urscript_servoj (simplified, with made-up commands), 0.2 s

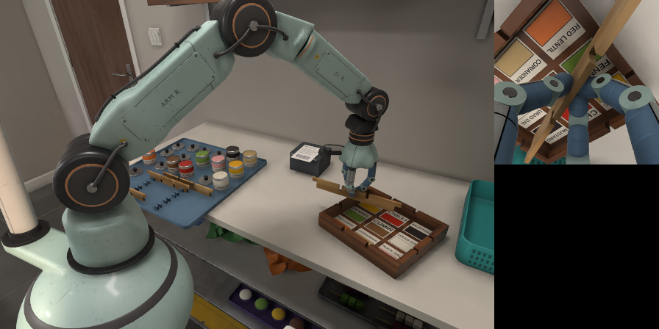R joints 43 45 80 5 51 -35, 427 -407 112, 0 0 -100, 98 -19 0, 1, tips 0 -11 146, 5 5 145, -5 5 145. Torso joints 307. Base. Camera -316 -475 605, 77 41 -49, 44 -90 -6
servoj([0.7526, 0.7856, 1.3944, 0.0894, 0.8934, -0.6171])
rq_move(253)
set_thumb([0.000, -0.011, 0.146])
set_index([0.005, 0.005, 0.145])
set_middle([-0.005, 0.005, 0.145])
set_torso([0.307])
set_base([0.000, 0.000, 0.0000])

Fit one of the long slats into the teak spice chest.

servoj([0.7956, 0.8990, 1.1804, 0.0835, 0.9875, -0.4163])
rq_move(223)
set_thumb([0.000, 0.009, 0.133])
set_index([-0.018, -0.010, 0.125])
set_middle([0.018, -0.010, 0.125])
